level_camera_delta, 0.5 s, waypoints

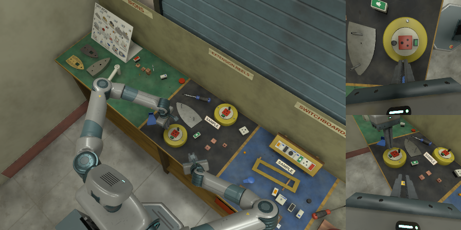R 17 1523 566, -12 71 70, 99 1 17, 12. L -132 1601 791, 0 100 -1, -48 -1 -88, 7. Camera 1657, -5 88 48, 100 6 0

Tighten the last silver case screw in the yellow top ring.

R500500500500500500500 L507500503500646500493
